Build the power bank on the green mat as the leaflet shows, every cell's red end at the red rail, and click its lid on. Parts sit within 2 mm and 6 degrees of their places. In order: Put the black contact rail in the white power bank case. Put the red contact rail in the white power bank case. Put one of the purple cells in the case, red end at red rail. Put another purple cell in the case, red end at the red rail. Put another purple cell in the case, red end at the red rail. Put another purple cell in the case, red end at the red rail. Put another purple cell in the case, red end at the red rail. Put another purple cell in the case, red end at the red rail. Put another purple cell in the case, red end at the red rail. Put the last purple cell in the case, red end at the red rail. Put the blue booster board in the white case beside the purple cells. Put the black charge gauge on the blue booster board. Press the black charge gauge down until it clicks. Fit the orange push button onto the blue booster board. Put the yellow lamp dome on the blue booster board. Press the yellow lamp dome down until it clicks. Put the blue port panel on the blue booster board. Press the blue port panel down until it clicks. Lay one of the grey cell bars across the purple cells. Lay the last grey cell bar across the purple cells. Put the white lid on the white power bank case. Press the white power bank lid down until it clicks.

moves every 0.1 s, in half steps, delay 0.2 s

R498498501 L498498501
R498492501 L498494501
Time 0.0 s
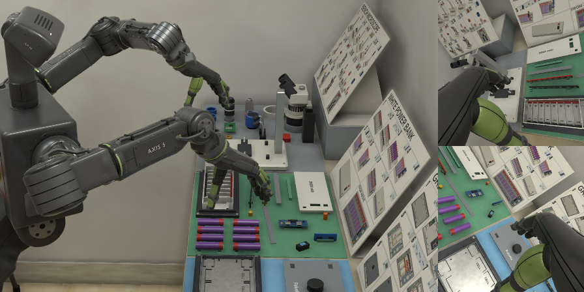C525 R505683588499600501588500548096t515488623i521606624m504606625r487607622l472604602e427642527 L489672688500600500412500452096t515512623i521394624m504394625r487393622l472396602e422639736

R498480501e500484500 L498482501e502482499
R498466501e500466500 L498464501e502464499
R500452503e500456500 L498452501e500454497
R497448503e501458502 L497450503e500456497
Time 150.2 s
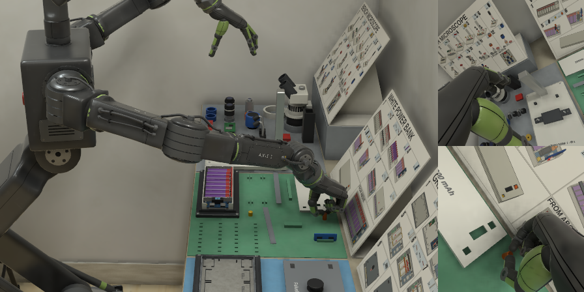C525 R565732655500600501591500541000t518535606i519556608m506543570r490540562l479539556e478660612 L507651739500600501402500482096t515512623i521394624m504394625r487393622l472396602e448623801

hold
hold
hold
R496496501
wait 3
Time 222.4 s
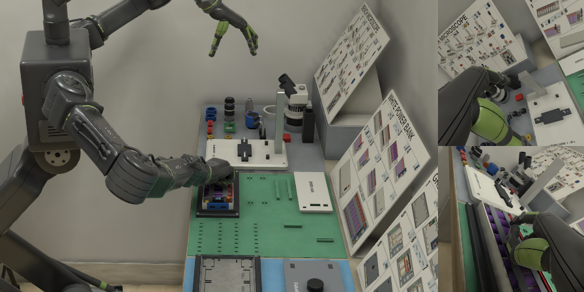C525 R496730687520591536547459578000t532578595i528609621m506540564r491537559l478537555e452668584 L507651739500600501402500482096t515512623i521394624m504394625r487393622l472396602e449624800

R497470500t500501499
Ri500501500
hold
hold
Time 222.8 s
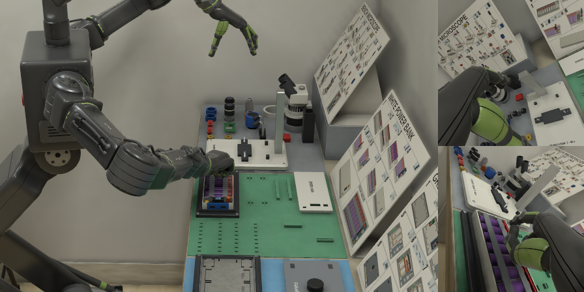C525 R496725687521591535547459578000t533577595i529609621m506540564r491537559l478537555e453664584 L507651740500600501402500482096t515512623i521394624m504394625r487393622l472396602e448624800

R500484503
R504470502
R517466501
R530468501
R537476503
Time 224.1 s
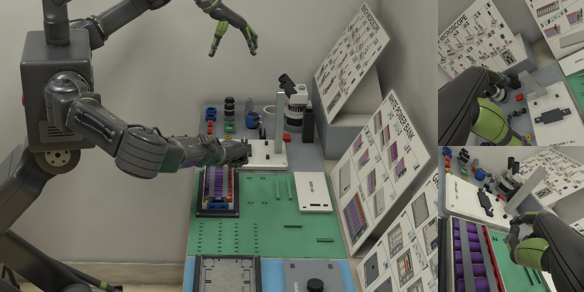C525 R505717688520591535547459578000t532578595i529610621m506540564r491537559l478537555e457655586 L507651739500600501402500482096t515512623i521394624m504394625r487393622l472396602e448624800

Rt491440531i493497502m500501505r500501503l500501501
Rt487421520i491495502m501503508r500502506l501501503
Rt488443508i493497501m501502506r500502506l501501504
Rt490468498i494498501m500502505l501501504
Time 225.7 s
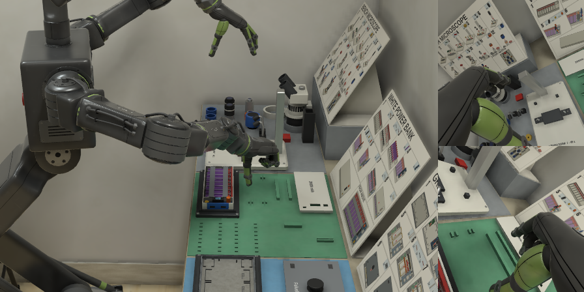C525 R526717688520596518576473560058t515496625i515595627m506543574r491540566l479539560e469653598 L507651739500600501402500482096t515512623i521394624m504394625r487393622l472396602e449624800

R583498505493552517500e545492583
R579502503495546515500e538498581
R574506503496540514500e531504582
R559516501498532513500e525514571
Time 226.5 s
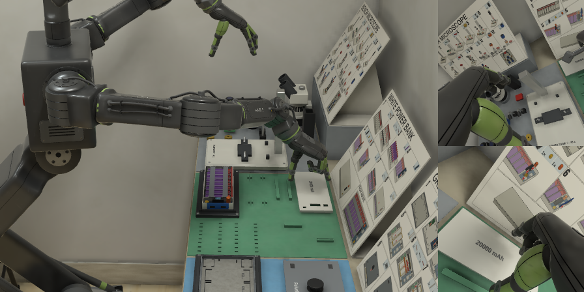C525 R559722689501600501600499501059t515495625i515596626m506543574r491540566l479539560e485653630 L507651740500600500402500482096t515512623i521394624m504394625r487393622l472396602e448624800

hold
R497498500500500500500
hold
hold
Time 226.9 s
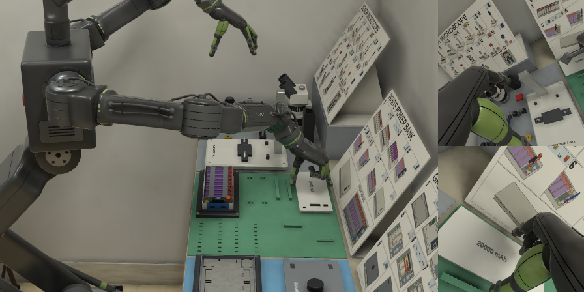C525 R560726689501600501600499499059t515495625i515596626m506543574r491540566l479539560e486656632 L507651740500600500402500482096t515512623i521394624m504394625r487393622l472396602e448624800

R501510502499500498500
R504522502
R501524502
R500518500e499508508
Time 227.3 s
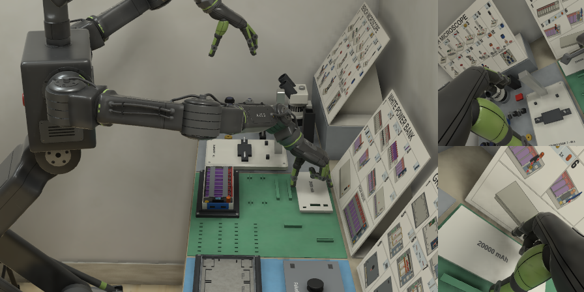C525 R560727689501600500600499499059t515495625i515596626m506543574r491540566l479539560e486656633 L507651740500600500402500482096t515512623i521394624m504394625r487393622l472396602e448624800

Re500504506
Rt500501500
hold
Rt500502500
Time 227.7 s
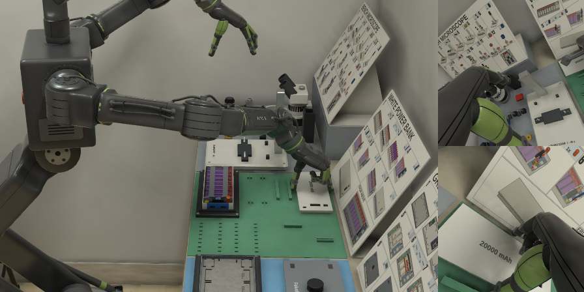C525 R561729689501600501600499499061t515494624i515596626m506543574r491540566l479539560e486658634 L507651740500600500402500482096t515512623i521394624m504394625r487393622l472396602e448623801

R496506498
R497488500
R497472500
R497470500
R493482498
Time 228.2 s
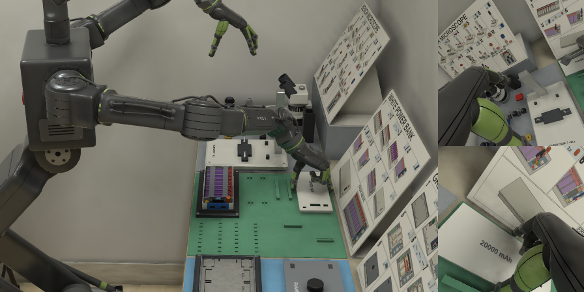C525 R560729689500600500600500499060t515495624i515596626m506543574r491540566l479539560e486657634 L507651740500600500402500482096t515512623i521394624m504394625r487393622l472396602e448624801

Rt500499500
hold
hold
R500510500
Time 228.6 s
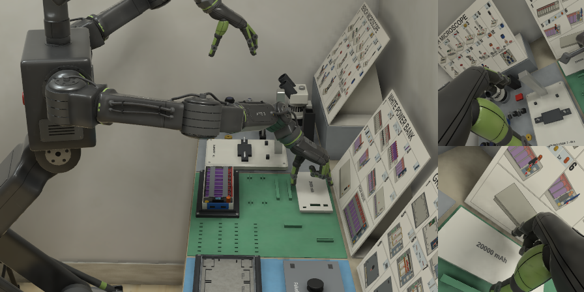C525 R560725689501600500600499499059t515495624i515596626m506543574r491540566l479539560e486655633 L507651740500600500402500482096t515512623i521394624m504394625r487393622l472396602e448623801

R500522500
R500524500e501512510
R500518500e499508508
R499508498t500501500e501502507
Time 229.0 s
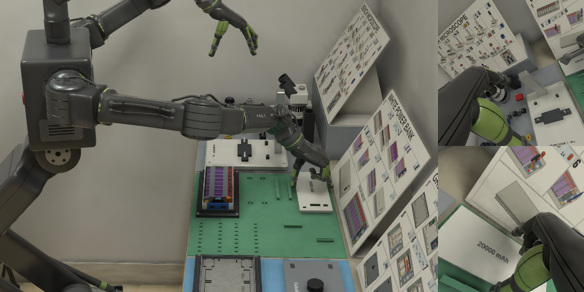C525 R560728689501600500600499499060t515495624i515596626m506543574r491540566l479539560e486657633 L507651740500600500402500482096t515512623i521394624m504394625r487393622l472396602e448623801

Rt500502501e500504503
Rt500503501
hold
R496506498
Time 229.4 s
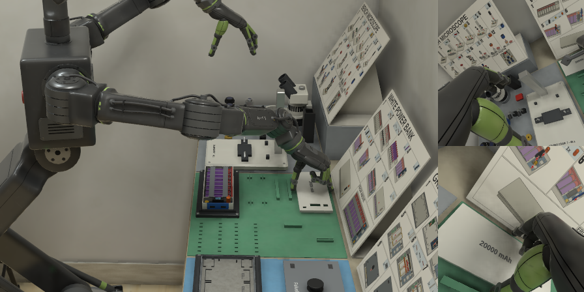C525 R561729689501600501600499499061t515493624i515596626m506543574r491540566l479539560e486657634 L507651740500600500402500482096t515512623i521394624m504394625r487393622l472396602e448623801

R497496500
R498486501t500503501
R500472500
R499464498t500500499
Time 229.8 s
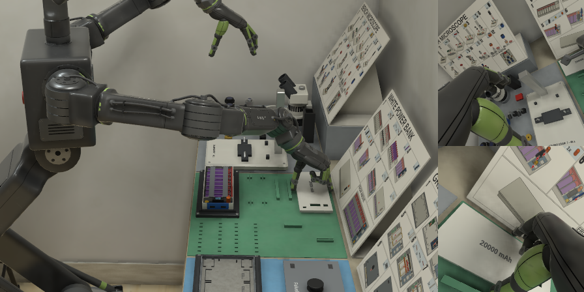C525 R561729689500600500600500499059t515495625i515596626m506543574r491540566l479539560e486657634 L507651740500600500402500482096t515512623i521394624m504394625r487393622l472396602e448623801

R497474500t500499499
R497490500
R498496501t500499500
hold
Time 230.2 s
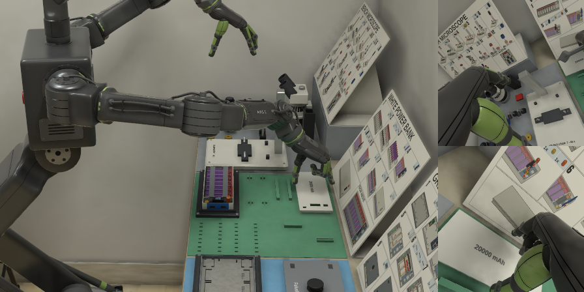C525 R561724689501600500600499499059t515496624i515596626m506543574r491540566l479539560e486655633 L507651740500600500402500482096t515512623i521394624m504394625r487393622l472396602e448623801

hold
hold
R497496500
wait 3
R496506498
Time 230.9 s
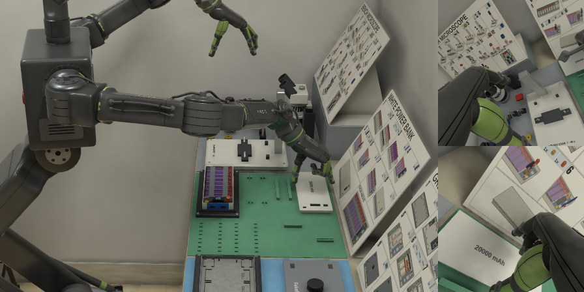C525 R561724689501600500600499499059t515495624i515596626m506543574r491540566l479539560e486655633 L507651740500600500402500482096t515512623i521394624m504394625r487393622l472396602e448623801

R494516500
R494520500
R496518501
R497512500
hold
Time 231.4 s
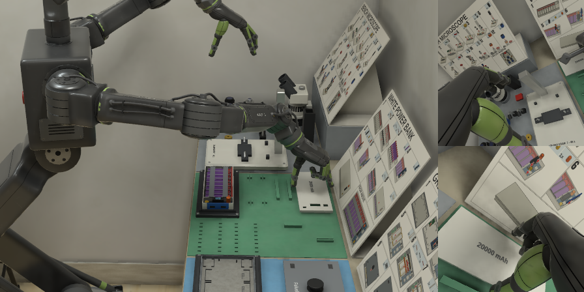C525 R560727689501600500600499499059t515495624i515596626m506543574r491540566l479539560e486656633 L507651740500600500402500482096t515512623i521394624m504394625r487393622l472396602e448623801

R500500500
R502500499
R504500499
R504500499
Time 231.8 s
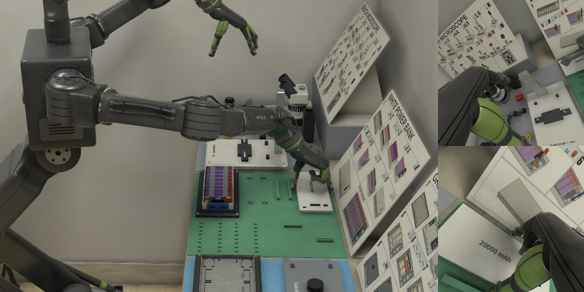C525 R560729689501600500600499499059t515495624i515596626m506543574r491540566l479539560e486657634 L507651740500600500402500482096t515512623i521394624m504394625r487393622l472396602e448623801

R503500500
R503498500
hold
hold
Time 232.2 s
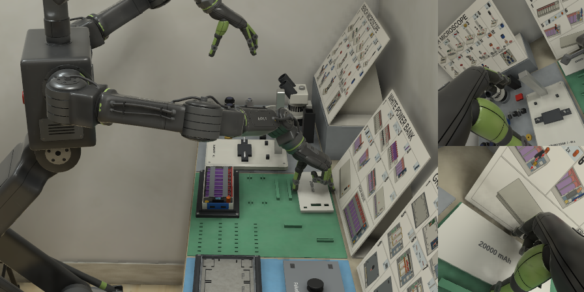C525 R562729689501600500600499499060t515495624i515596626m506543574r491540566l479539560e486658634 L507651740500600500402500482096t515512623i521394624m504394625r487393622l472396602e448623801

R496498501
R493498501
hold
hold
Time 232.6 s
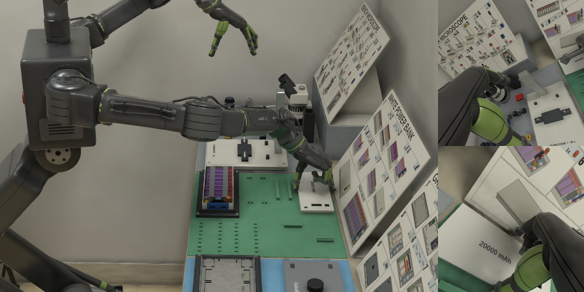C525 R562729689501600500600499499060t515495624i515596626m506543574r491540566l479539560e486658635 L507651740500600500402500482096t515512623i521394624m504394625r487393622l472396602e448623801

R497496500
hold
R497498500t500499500
hold
R496500498500502500500t500499500
R496502498
R497504500
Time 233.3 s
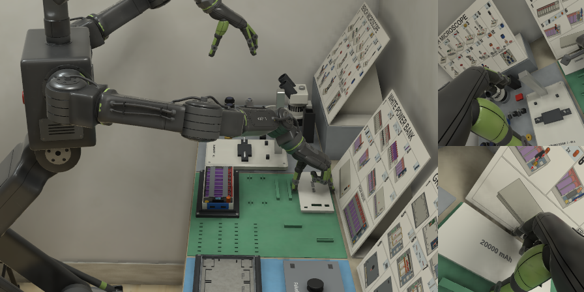C525 R561729689501600500600499498061t515494624i515596626m506543574r491540566l479539560e486658634 L507651740500600500402500482096t515512623i521394624m504394625r487393622l472396602e448623801

R497502500i500505498
R497500500i500506498e500498503
Ri500507498e500498503
R498498501i500504499
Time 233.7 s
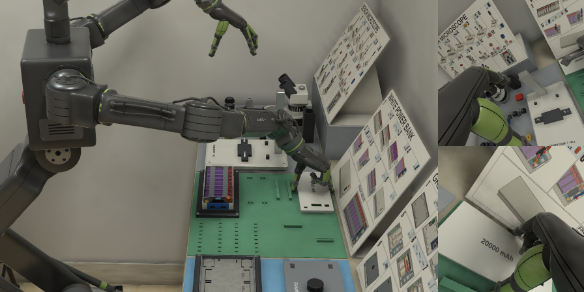C525 R561731689501600500600499498061t515494624i515597626m506543574r491540566l479539560e486659634 L507651740500600500402500482096t515512623i521394624m504394625r487393622l472396602e448623801

hold
Ri500501499
Rt500505500i500498500
Ri500496500
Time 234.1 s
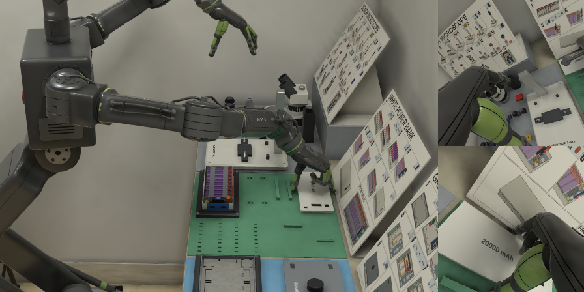C525 R561731689501600500600499498063t515494624i515600625m506543574r491540566l479539560e486658635 L507651740500600500402500482096t515512623i521394624m504394625r487393622l472396602e448623801

Rt500505500i500494500
Rt500505500
Rt500503500i500499500
Rt500507501i500495502m500500499r499500499l500500499
Rt500511501i500489502m500500497r500500497l501500497
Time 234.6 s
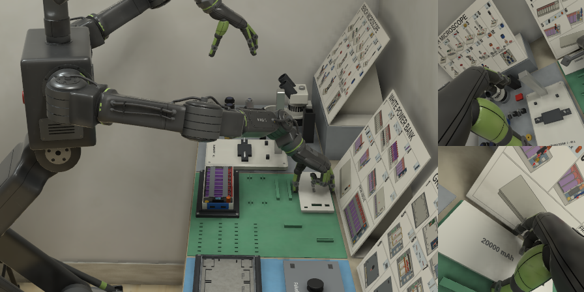C525 R561731689501600500600499498056t515499624i515596625m506543574r491540566l479539560e486658635 L507651740500600500402500482096t515512623i521394624m504394625r487393622l472396602e448623801

Rt500512501i500487502r500500497
Rm500500497r500500497l501501497
Rm500500497r500500497l501500498
Ri501488501m500500497r500500497l500500498
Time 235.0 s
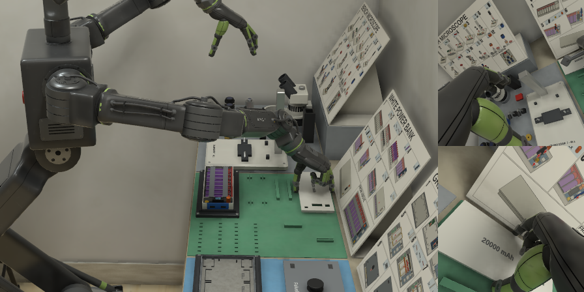C525 R561731689501600500600499498054t515500624i515596626m506543572r490540563l479539557e486658635 L507651740500600500402500482096t515512623i521394624m504394625r487393622l472396602e448623801

Rm500500497r500500497l500500498
hold
R497494500m500500497r500501497l500501498
R497482500
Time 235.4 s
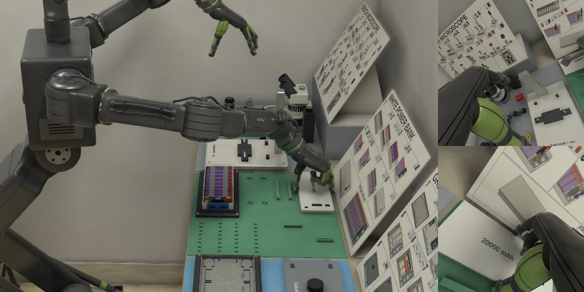C525 R561731689501600500600499498054t515500624i515595626m506543568r490540560l479540554e486658635 L507651740500600500402500482096t515512623i521394624m504394625r487393622l472396602e448623801

R497464500m500500497l500501498
R486450499
R470442499m500501498r499501499l500501499e496462474
R442448500e490460461
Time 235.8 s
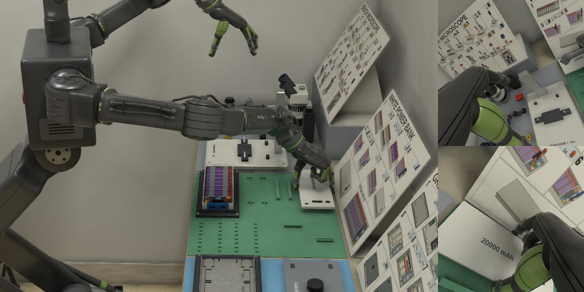C525 R561727689501600500600499498054t515500624i515595626m506543565r491541557l479541552e486657634 L507651740500600500402500482096t515512623i521394624m504394625r487393622l472396602e448623801

R416460498e486464454
R398476498t501512501m500501499r500502499
R391492496
R390496498
